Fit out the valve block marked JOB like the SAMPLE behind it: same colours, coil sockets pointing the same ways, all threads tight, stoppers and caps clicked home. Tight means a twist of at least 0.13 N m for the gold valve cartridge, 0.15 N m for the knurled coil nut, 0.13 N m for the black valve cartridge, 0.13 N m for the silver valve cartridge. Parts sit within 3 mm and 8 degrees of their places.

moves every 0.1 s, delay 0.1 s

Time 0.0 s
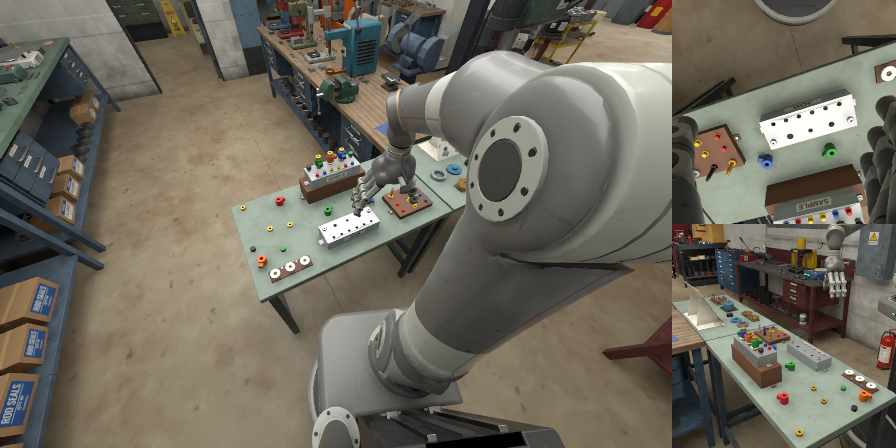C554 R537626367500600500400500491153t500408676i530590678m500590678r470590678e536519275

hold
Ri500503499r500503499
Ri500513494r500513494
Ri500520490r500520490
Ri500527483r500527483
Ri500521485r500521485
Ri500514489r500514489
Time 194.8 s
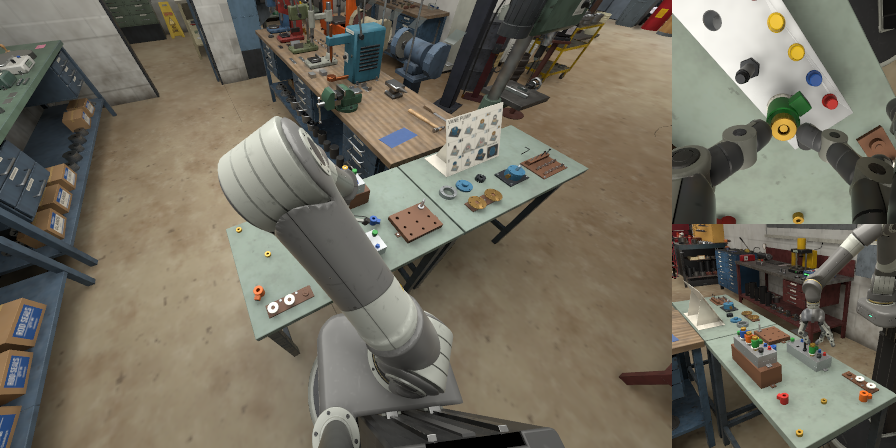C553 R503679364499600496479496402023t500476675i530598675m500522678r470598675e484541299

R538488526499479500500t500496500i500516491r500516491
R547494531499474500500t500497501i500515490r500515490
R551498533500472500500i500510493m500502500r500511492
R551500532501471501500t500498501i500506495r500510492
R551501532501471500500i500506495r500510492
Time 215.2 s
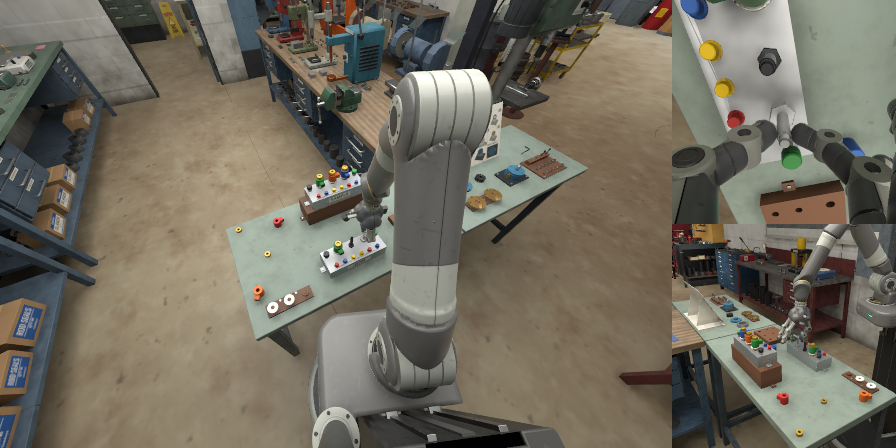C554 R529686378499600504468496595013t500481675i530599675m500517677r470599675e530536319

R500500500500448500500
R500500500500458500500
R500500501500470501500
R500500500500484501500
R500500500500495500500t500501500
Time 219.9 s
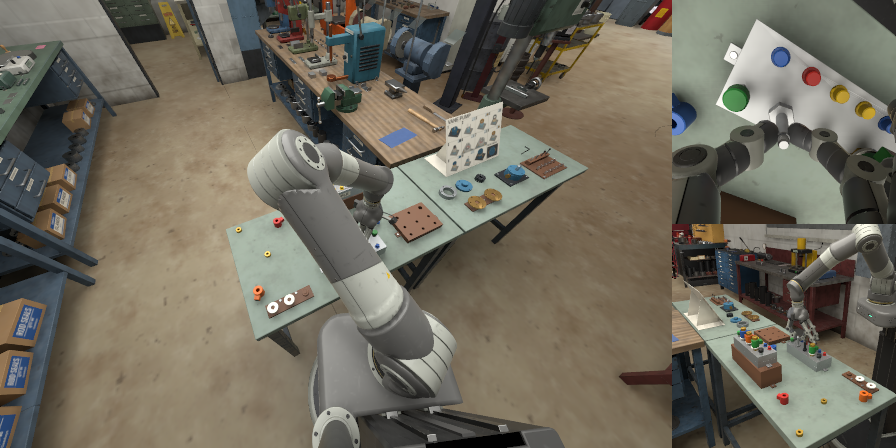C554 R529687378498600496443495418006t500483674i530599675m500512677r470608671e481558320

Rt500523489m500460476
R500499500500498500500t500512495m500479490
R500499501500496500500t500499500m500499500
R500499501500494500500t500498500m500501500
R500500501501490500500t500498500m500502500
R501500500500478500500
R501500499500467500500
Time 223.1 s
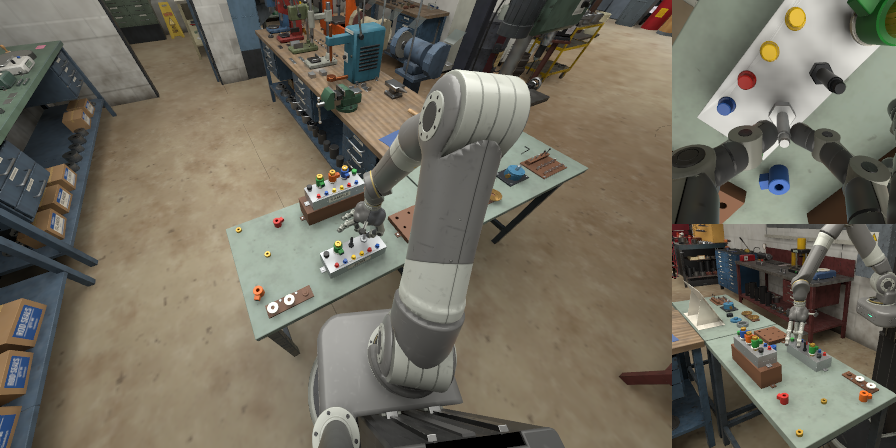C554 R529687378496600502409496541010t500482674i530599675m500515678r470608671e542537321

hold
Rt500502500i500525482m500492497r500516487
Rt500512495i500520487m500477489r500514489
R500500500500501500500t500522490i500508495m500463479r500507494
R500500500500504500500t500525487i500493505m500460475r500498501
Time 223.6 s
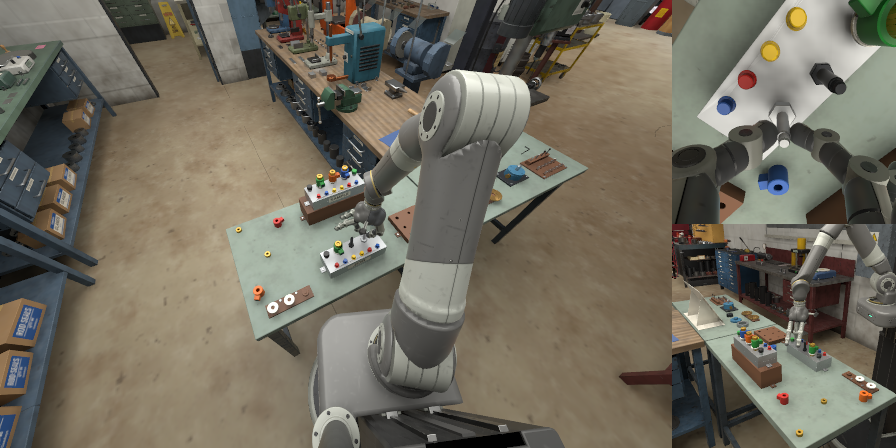C554 R529687378496600502409496541008t500483674i530616664m500514677r470615665e542537321

R500500499500508500500t500526487i500493505r500495503
R500500499500517500500i500493505m500460476r500497502
R500499499500528501500i500493505
R500500499500541500500r500502499
R500500499500551500500i500498501
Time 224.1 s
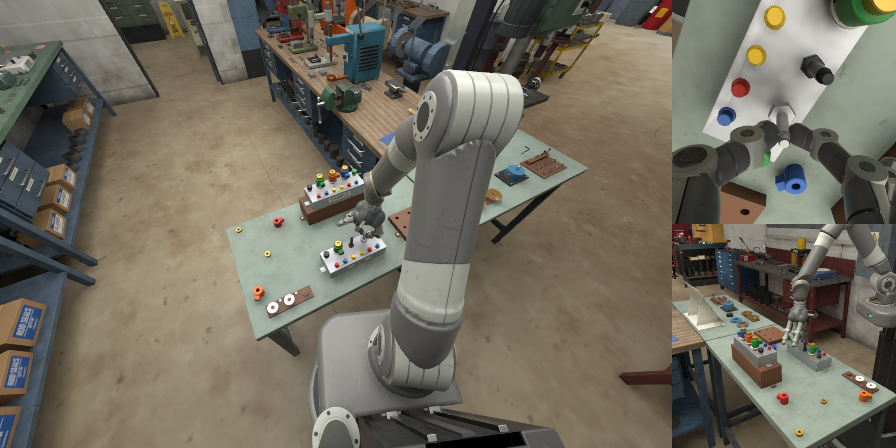C554 R529687378496600503423495564006t500484674i530608670m500513677r470606672e540536320

R499499500500554500500i500502499
R499500500500554500500i500502499r500501499
R499500500500554500500i500499500
R499500500500555500500i500500499
R499500500500555500500
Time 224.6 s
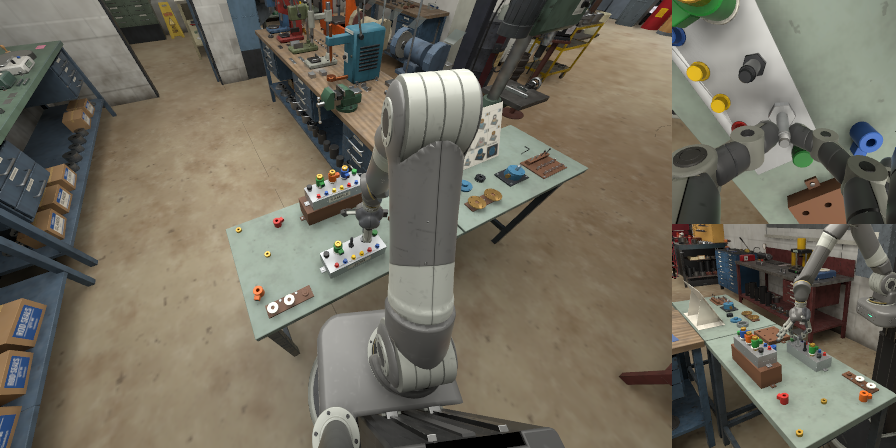C554 R529687378500600505514495599006t500484674i530607671m500513677r470605672e527536319

R499500500500554500500
R499500501500554500500
R499500501499555500500
R499500501500554500500
R500500501500554500500
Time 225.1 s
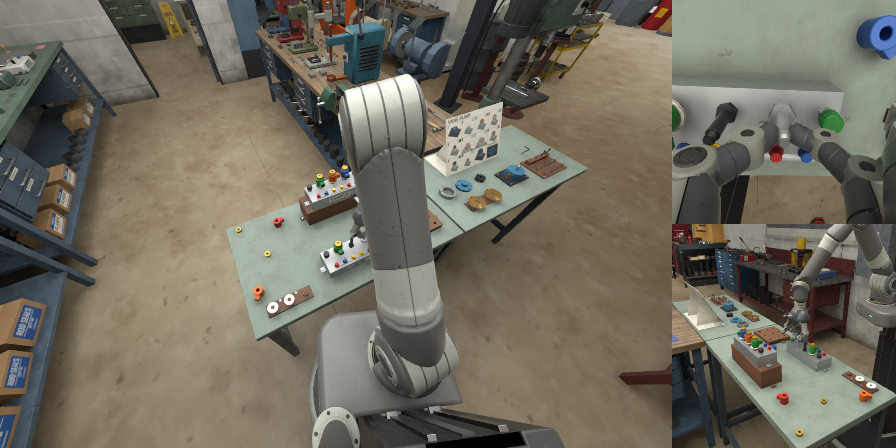C554 R529687378504600501593496536006t500484674i530602674m500513677r470603673e513539319

R500500501500554500500
R500500501500555500500
R500500501500555500500
R500500501500554500500
R500500501500554500500
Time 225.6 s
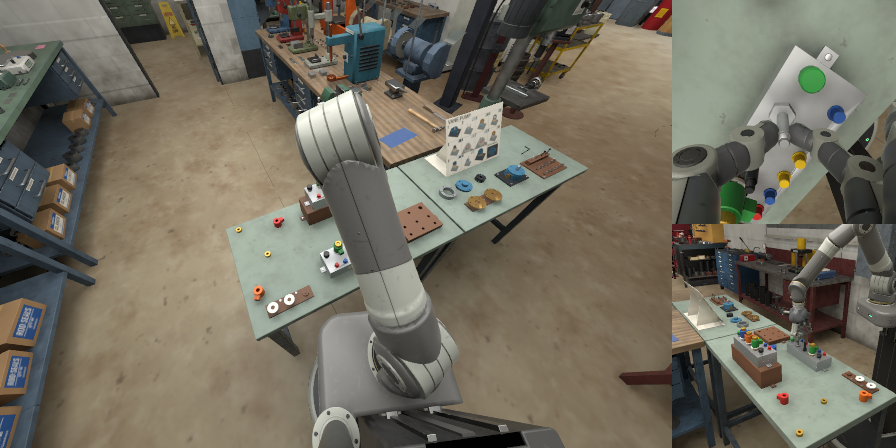C554 R529687378503600497577496436006t500484674i530602674m500513677r470603673e499544320

R501500501500553500500
R501500500500548500500
R501500500500542500500
R501500500500537500500
R501500500500533500500
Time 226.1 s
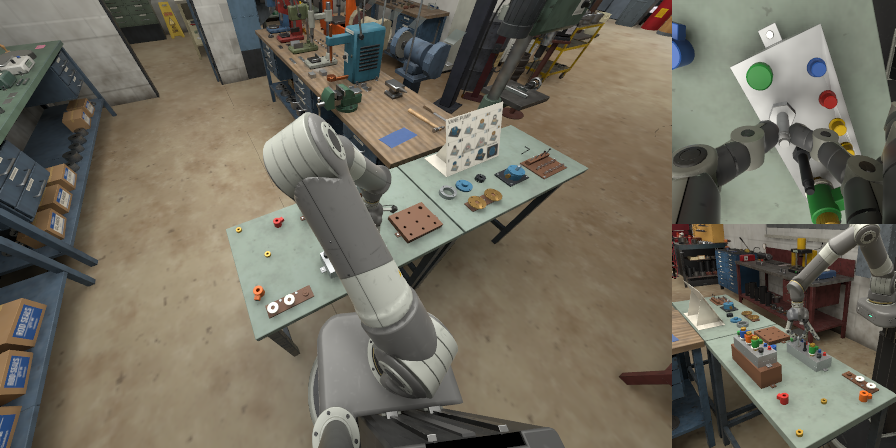C554 R529687378499600496493496400006t500484674i530602674m500513677r470603673e488552320

R501500500500528500500
R502500500500523500500
R503500499500513499500
R503500499500504499500
hold
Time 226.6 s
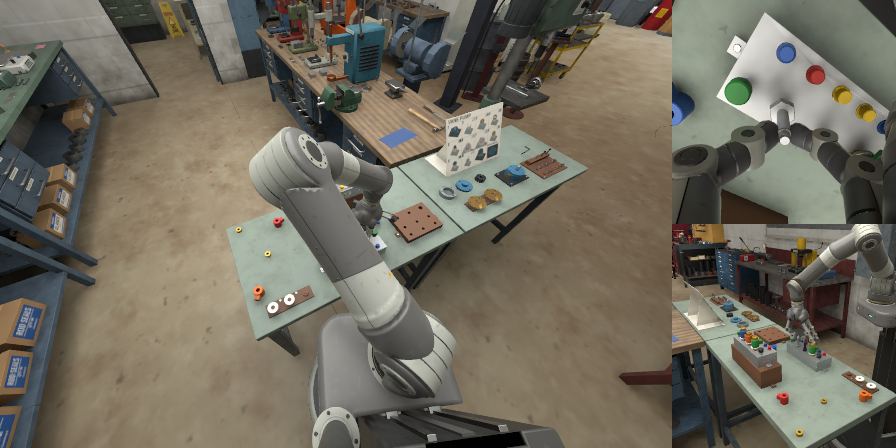C554 R529687378498600496448496415005t500485674i530602674m500513677r470603673e482557320

hold
R503499498t500513495i500503498m500478490r500502499
R503498498t500499500i500501500m500499500r500501500
R503493498t500499500m500501500
R503487498t500498500m500502500
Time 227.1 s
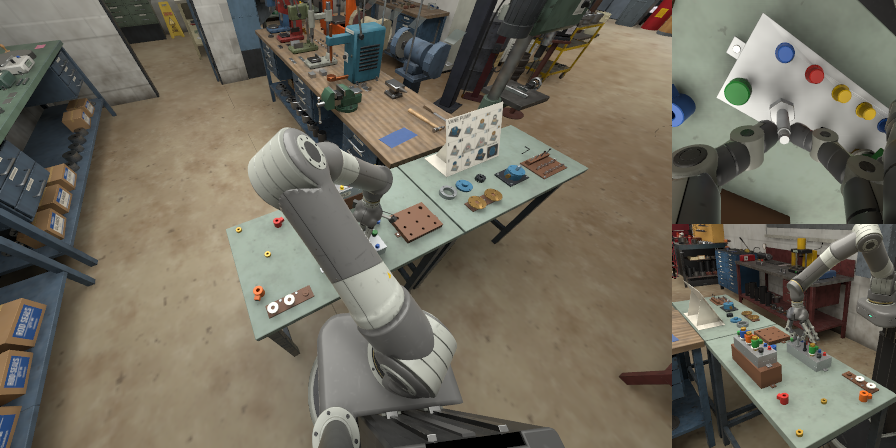C554 R529686378498600496448496415008t500483674i530601675m500514678r470603673e481557320

R500475497500497500500t500497499m500502499r500499501
R495465495500492500500t500491500i500507496m500509499r500506497
R484468487499477500500t500482501i500513491m500518500r500513491
R472478478499461500500i500511492m500517501r500509493
R466490473500453500500t500488501i500510492m500512501r500512490
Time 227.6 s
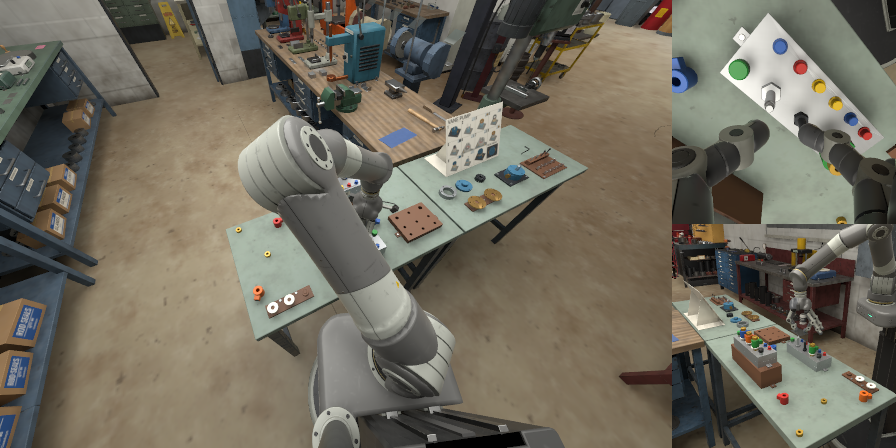C554 R524672374498600496470496405033t500471675i530610669m500527677r470611668e484547310

R465500471500452500500t500494501i500512491r500510492
R466507471499452499500i500510492r500509493
R466510472499452499500
R465510472499452500500r500505496
R465510472499453501500r500505496
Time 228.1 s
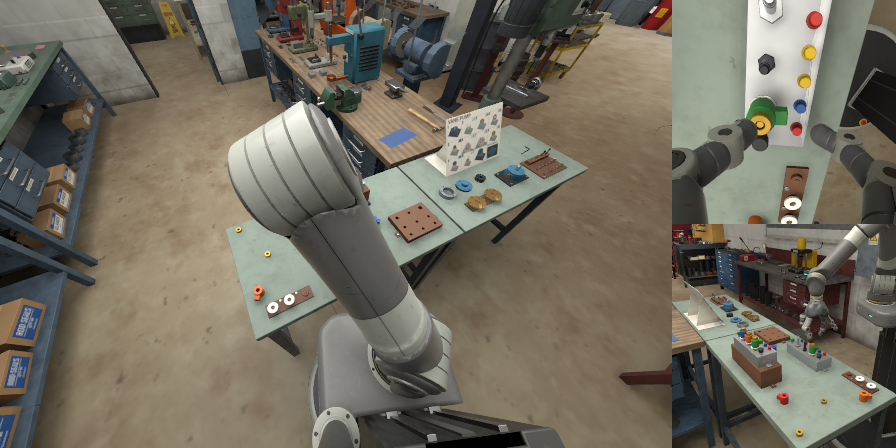C554 R505674358503600497559495419049t500463676i530623658m500535678r470618663e490535293

R466510472500453501500i500501499r500505496
R466510472500452500500r500504496
R466510471500453500500
R466510472500453501500
R467510472499453501500
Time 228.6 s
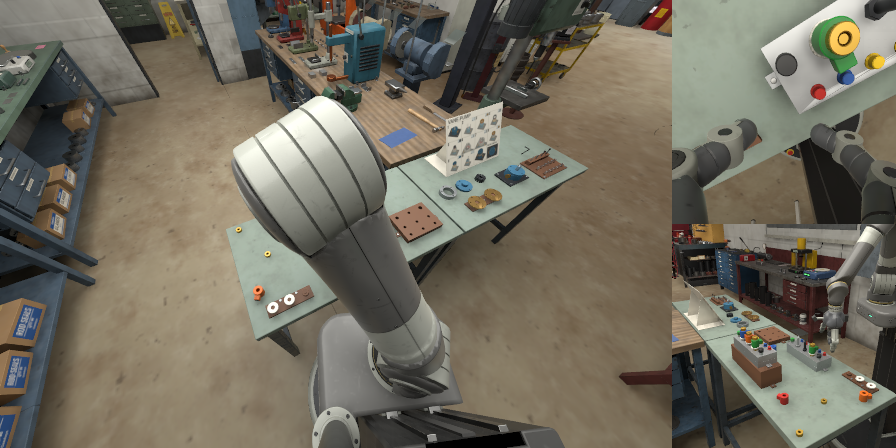C554 R486679343505600500600495499049t500463676i530624657m500535678r470624658e494531286

R467510472499453500500
R466511471500453500500
R466513471500453501500
R467517472499453501500
R469522473499455501500
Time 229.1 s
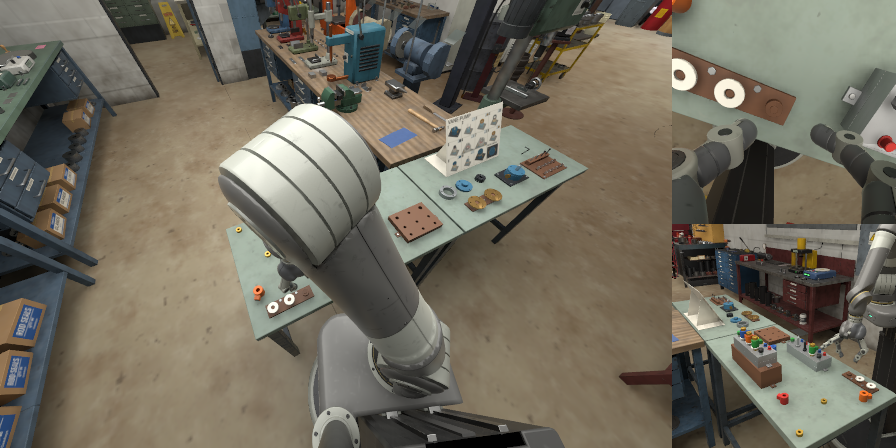C554 R467686327503600504560495580049t500463676i530624657m500535678r470624657e493531284

R473529477500462501500
R479534482500470501500
R488532490500483501500
R496527497500494501500
R500518500
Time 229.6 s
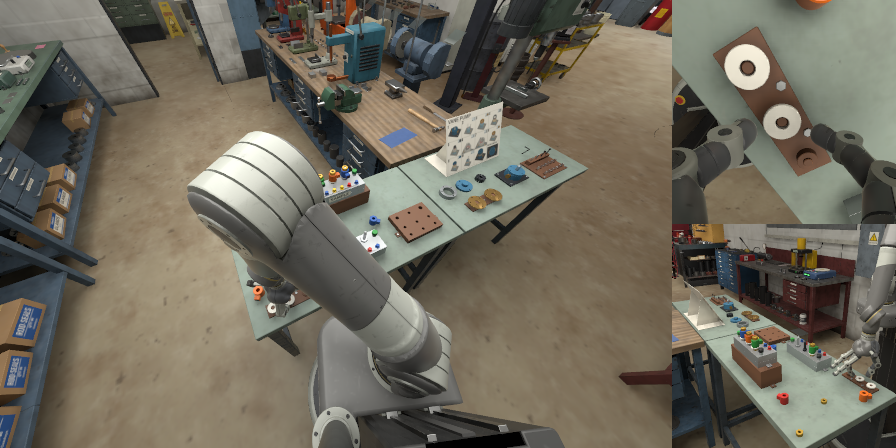C554 R456702317501600505508495600049t500463676i530624657m500535678r470624657e481540289

R501509501
R500503501
hold
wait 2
R501500500t500505500m500495500
hold
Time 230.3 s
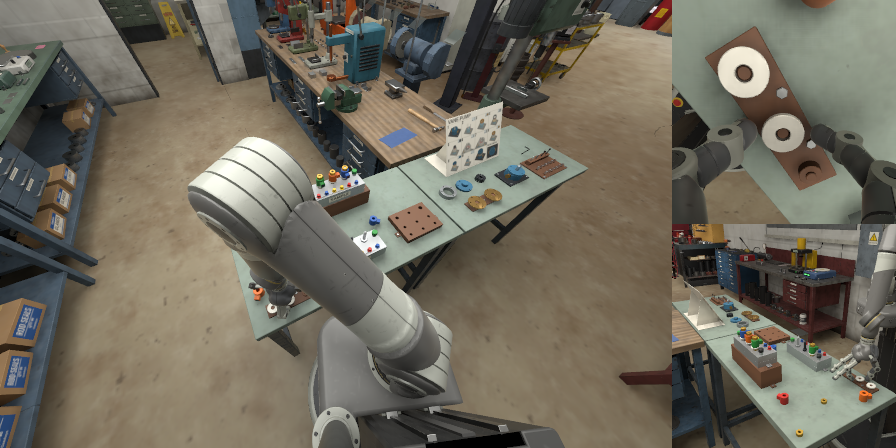C554 R456706318500600505508495600049t500463676i530624657m500535678r470624657e477543293

R500500500500499500500t500505500m500495500
Rt500505500m500495500
Rt500505500m500495500
Rt500501500m500499500
Rt500504499i500498502m500494498r500498502
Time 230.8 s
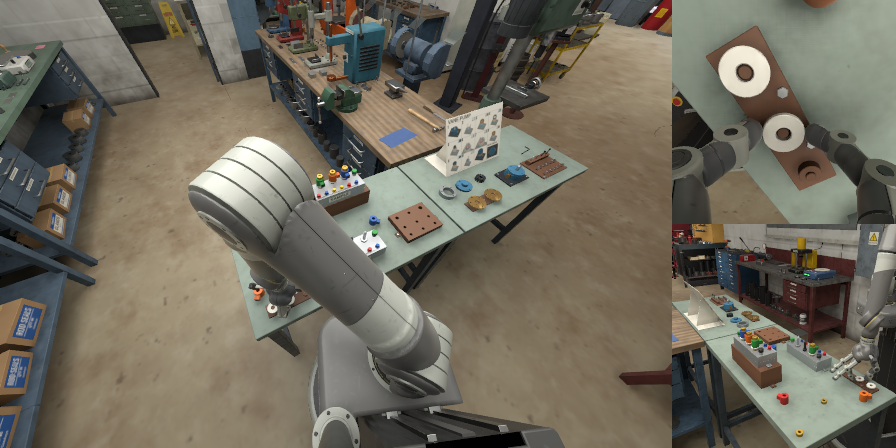C554 R456706318500600505507495600038t500468676i530624657m500529678r470624657e477543293

R500499500t500509497i500493506m500487496r500494505
R500495500500499500500i500493506m500488496r500493506
R501488500t500505498i500492506m500494498r500492506
R503476501i500492506r500492506
R505464504t500504499i500492506r500492506
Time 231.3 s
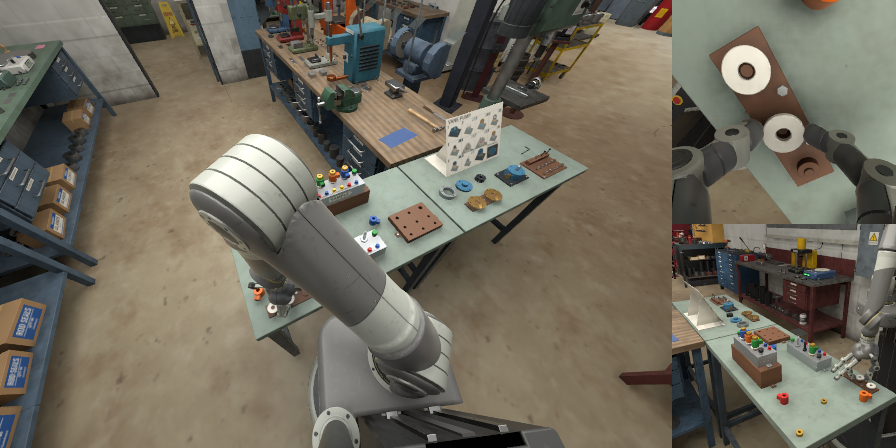C554 R456704317500600505506495600035t500469675i530617663m500528678r470618663e479541291

R512456510t500505499i500492505m500492498r500492505
R520455517499501499500t500506499i500492505m500490498r500492505
R530463525t500507498i500492505m500488497r500492505
R538474531500501499500t500509498i500492505m500487497r500492505
R542484535t500510497m500485495r500492504
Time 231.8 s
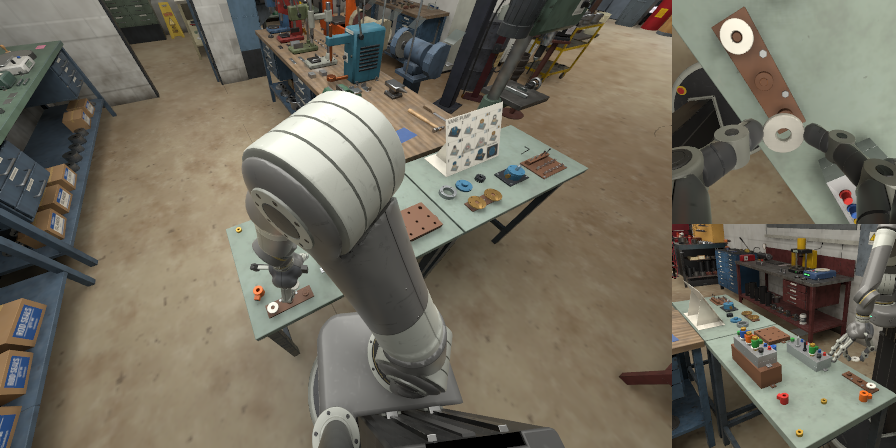C554 R465682325500600504507496600035t500469676i530605671m500528678r470605671e499528285

R543491536500501499500t500511497m500484495
R544494536i500499500r500496502
R544494537500501500500r500497501
R544494536i500499500r500497501
R544495536500501499500i500497501
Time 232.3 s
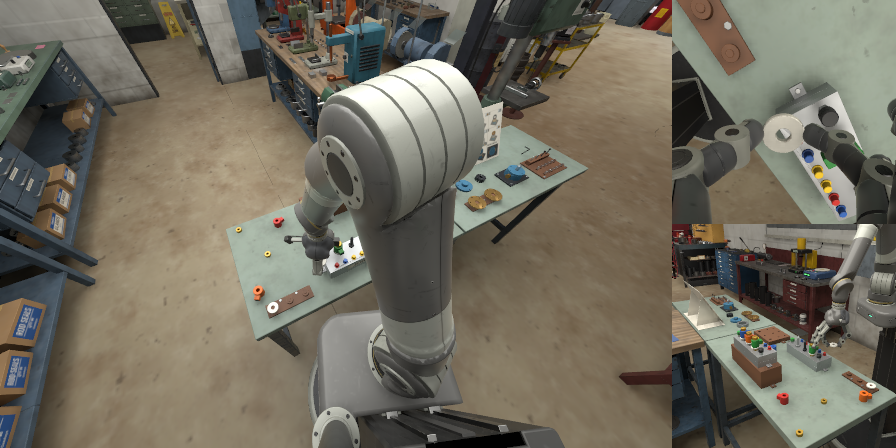C554 R488676344500600504508496600035t500470675i530599675m500527678r470597676e512525291

R544495537
R544495536501502499500i500497501
R544495536
R543498536t500509497m500487496
R540503533t500508498i500499500m500489497
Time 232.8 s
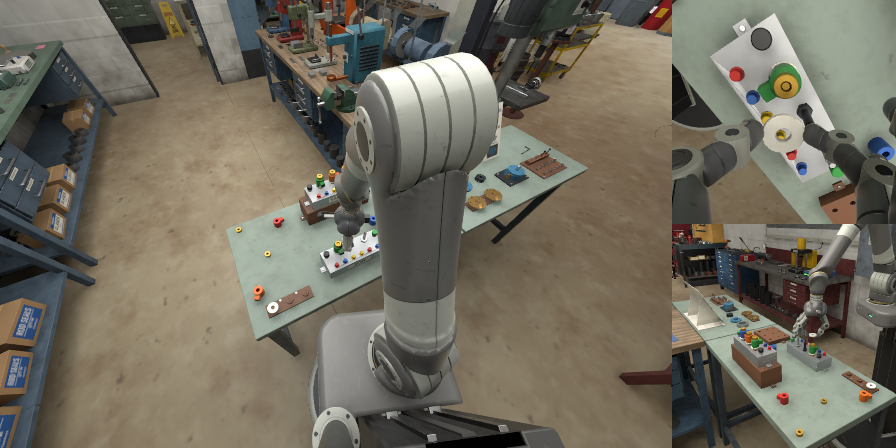C554 R513673364500600504510496599035t500470675i530595676m500527678r470594676e518527300

R534508529500501500500t500509498m500487496
R524514520t500508498m500488497
R514518511t500506498m500490497
R506514505t500508498m500488497
R501507501t500509498m500486496
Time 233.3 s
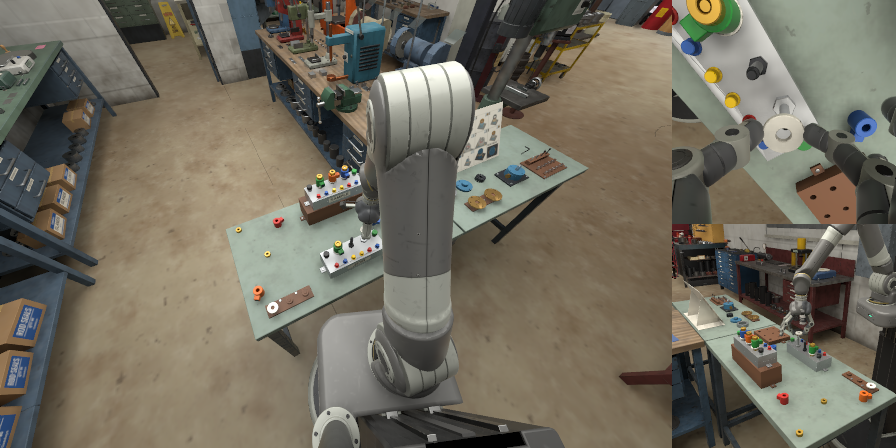C554 R529679378500600503511497599035t500470675i530594676m500528678r470594676e522533313

R500503499t500508498m500488497
Rt500504499m500494498
Ri500502500r500501500
Ri500502499r500502499
Ri500502499r500502499
R500502500
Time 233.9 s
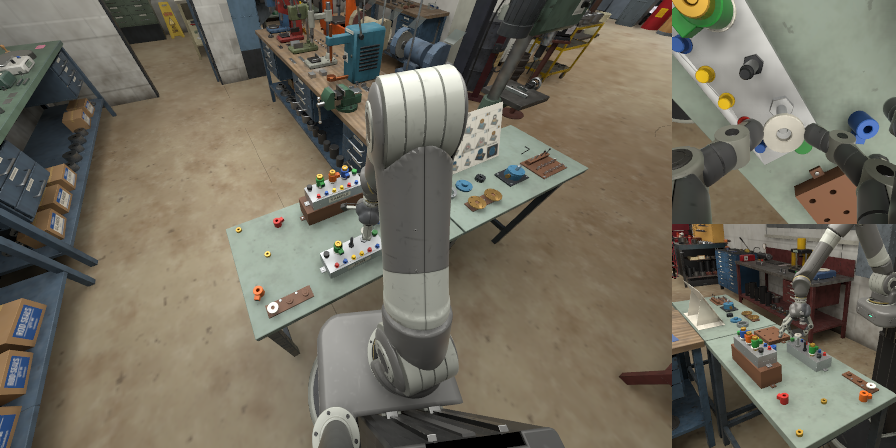C554 R529681378500600504511496599036t500469676i530596676m500528678r470595676e522534315

R499504500
R500505500
R500505500
R500505500
R500505500
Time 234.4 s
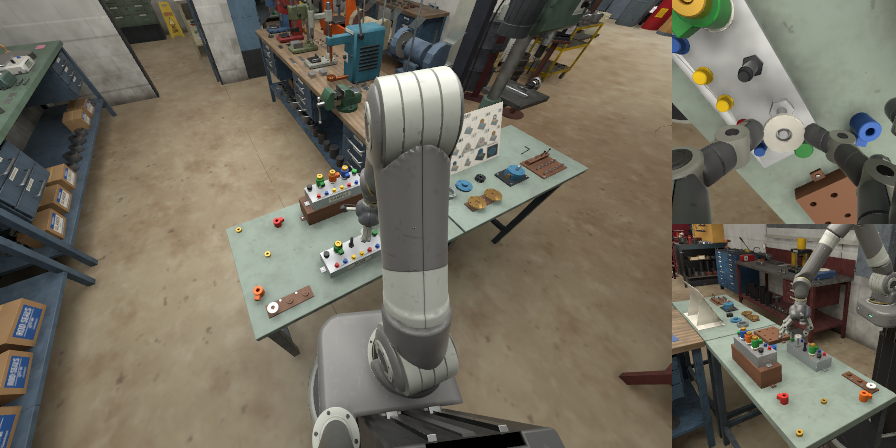C554 R529683378500600504511496599036t500469676i530596675m500528678r470596675e522535316

R500505500
R500505500
R500505500
R500505500
R500505500
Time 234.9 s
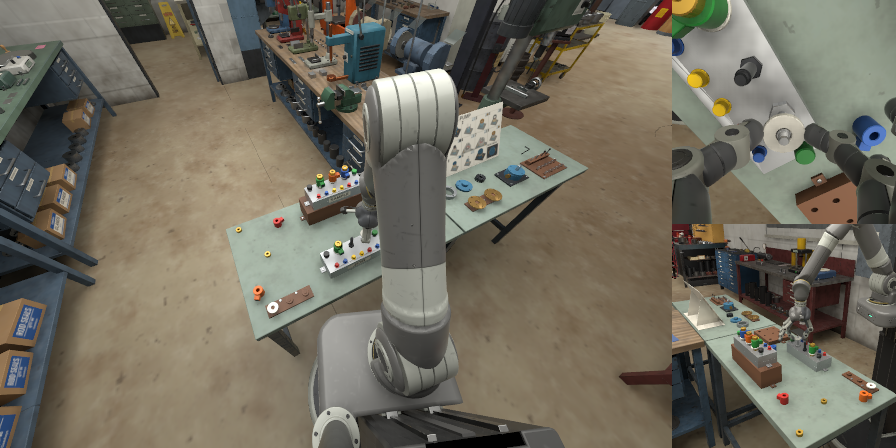C554 R529686378500600504511496599036t500469676i530596675m500528678r470597675e522536319

R500505500
R500505500
R500505500
R500505500
R500504500
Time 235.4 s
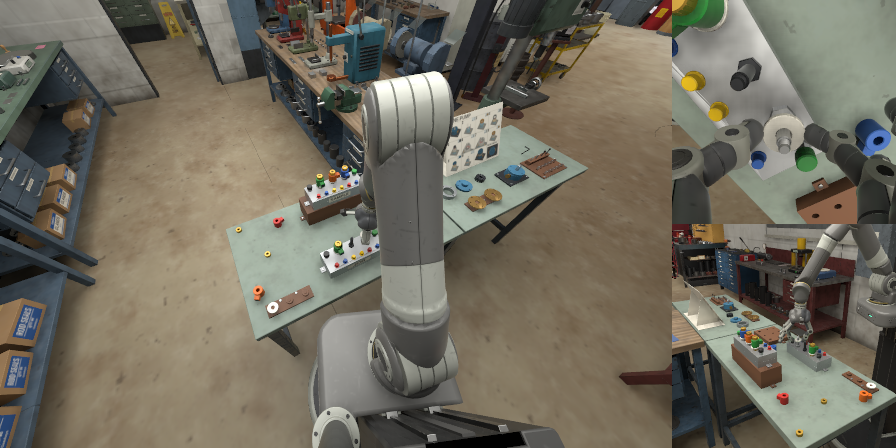C554 R529689378500600504511496599036t500469676i530596675m500528678r470597675e522538321

R501504500
R501505500
R500505500
R500505500
R500505500
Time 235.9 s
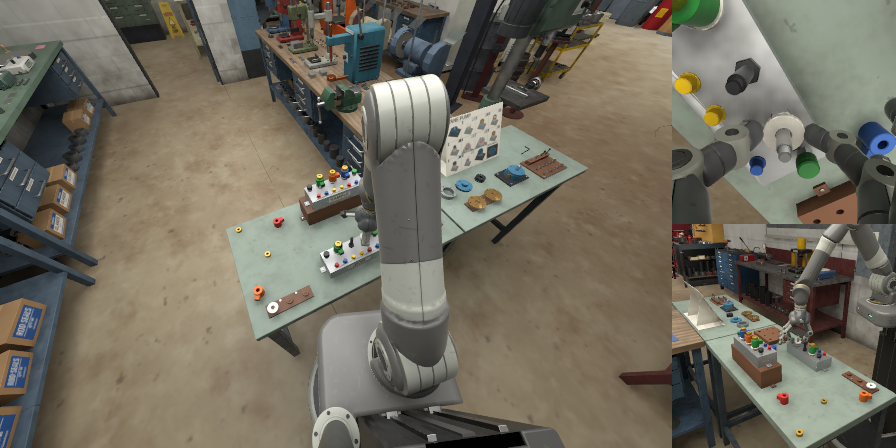C554 R529691378500600504511496599036t500469676i530596675m500528678r470597675e522539323

R500505500
R500505500
R500505500
hold
hold
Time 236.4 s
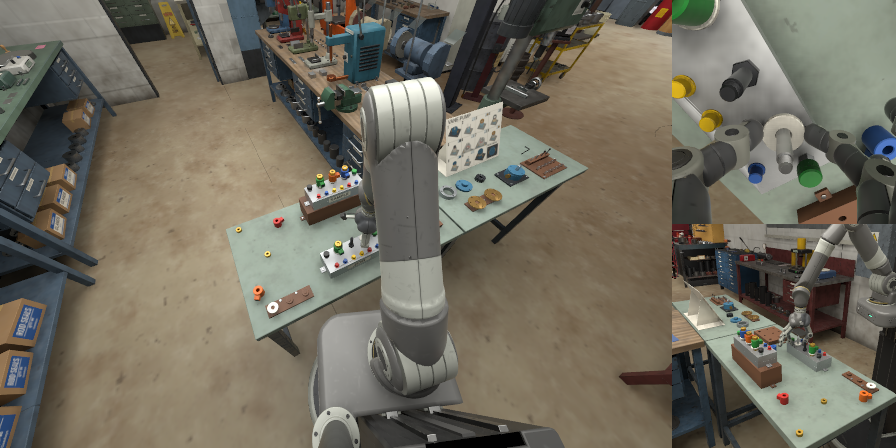C554 R529694378500600504511496599036t500469676i530596675m500528678r470597675e522541325

Rt500505499i500501500m500492499r500501500
Rm500493499
Rt500503499m500495499
Rt500501499i500499500m500498499r500499500
R500498500t500499500m500501500
R500494500t500498500m500502500
R500489500t500497500m500503500
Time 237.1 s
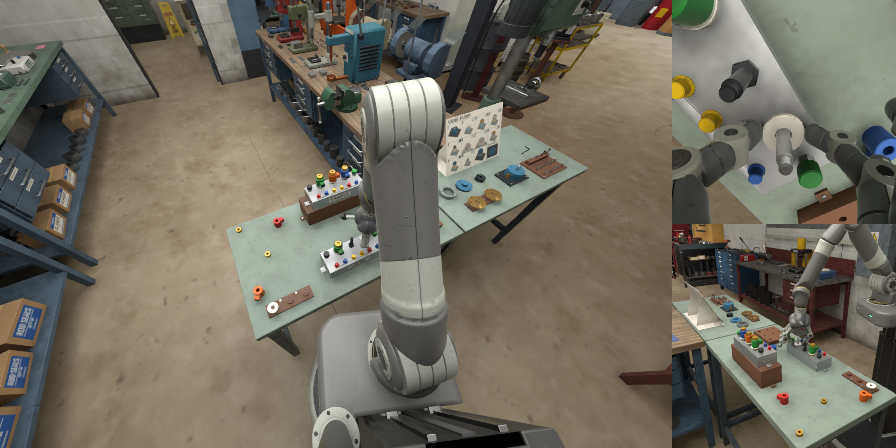C554 R529694378500600504511496599038t500468675i530596675m500529678r470596675e522540324

R500478500t500496500m500504500
R500466501500501500500i500507497r500507497
R504459508500504499500i500517491r500515492
R508460517500508499500i500520488m500502500r500517490
R513482529499514500500t500499500i500517488m500501500r500516489
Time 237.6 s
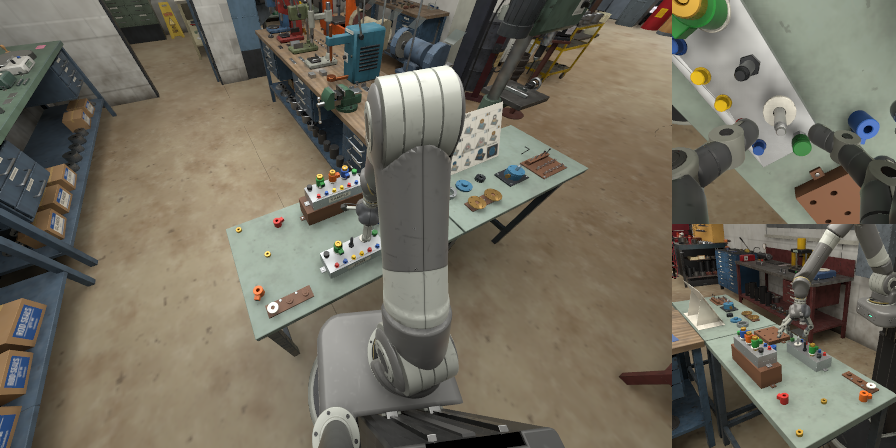C553 R530680380501600505514495599046t500464676i530604672m500533678r470603672e522534315

R517507538499519500500i500512491r500513490
R518525541499520500500i500508494r500510492
R517531539500519500500
R516531534501517500500i500501499
R514528530502515500500i500501499r500502499e495530530
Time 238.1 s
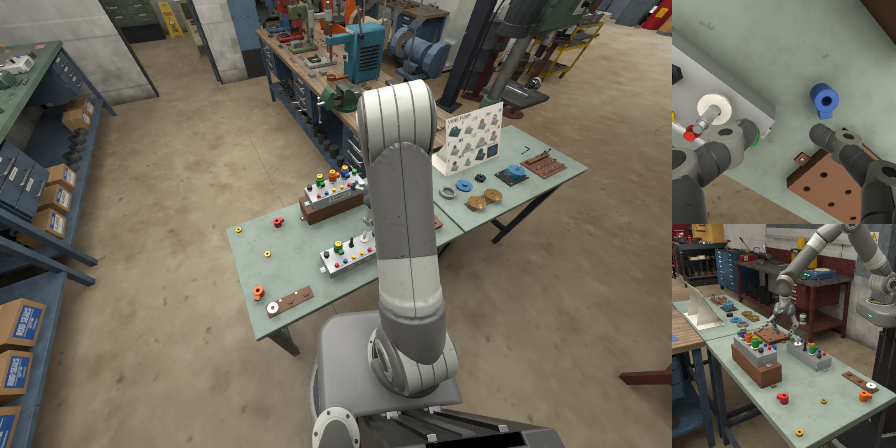C554 R538683398502600503545497589047t500464676i530624658m500534678r470623658e520544328

R511523524501512500500e496525523
R508517518501509500500i500502498
R506510511502506500500
R503505505501503500500
R501502502i500503497
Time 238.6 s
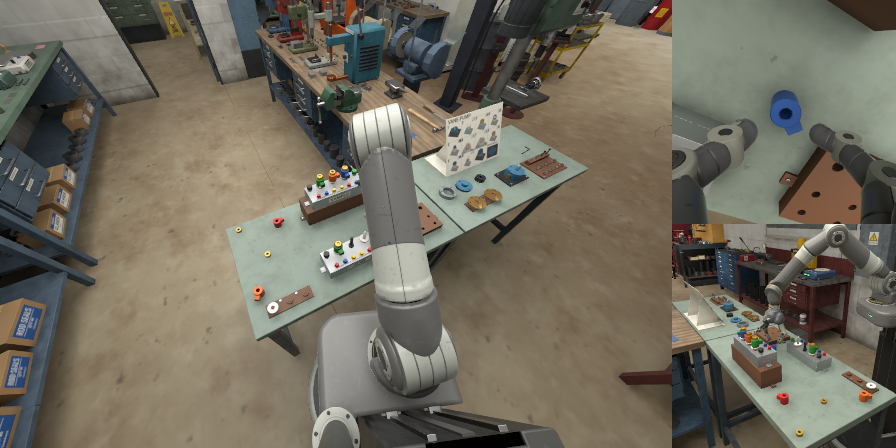C554 R544694410502600503563496578048t500463676i530623659m500534678r470625657e519557340

hold
hold
hold
R500505500i500502498m500499500
R500511500t500501500i500504497
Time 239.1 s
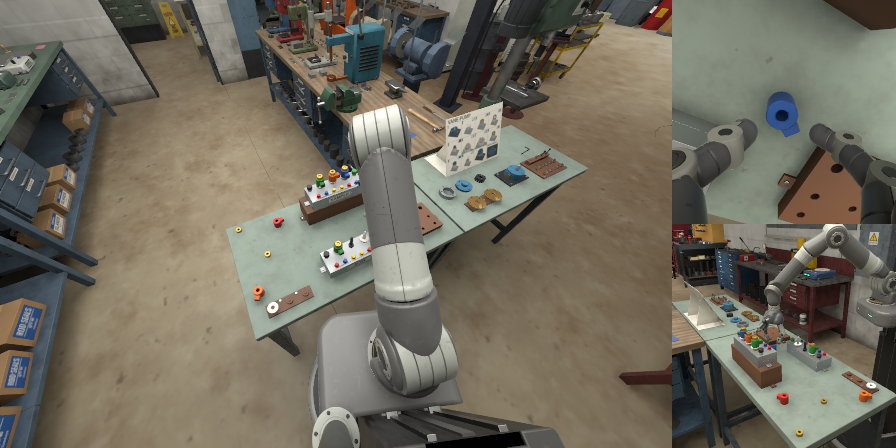C554 R544695411503600503563496577048t500463676i530622659m500534678r470625657e519558341

R500518500
R500520500i500502498
R500516500
R500509500
hold
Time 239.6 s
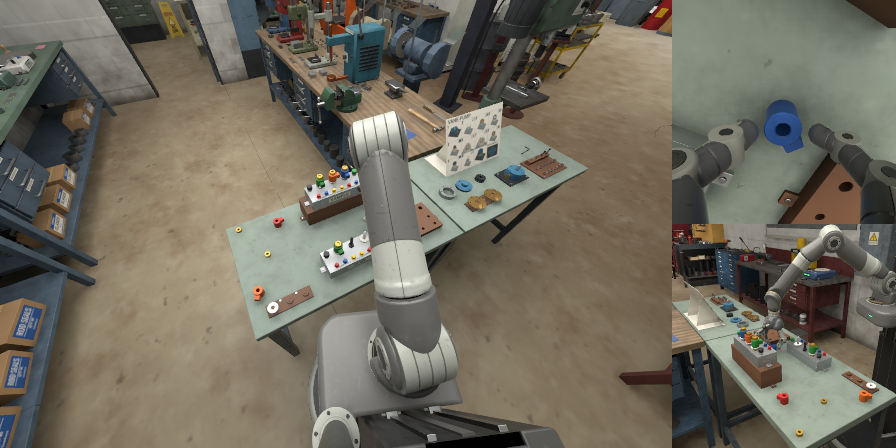C554 R544703411503600503563496577046t500464676i530625657m500533678r470625657e520563345

hold
hold
Rt500504500m500495500
R499500500
Rt500504500m500495500
Rt500504500m500495500
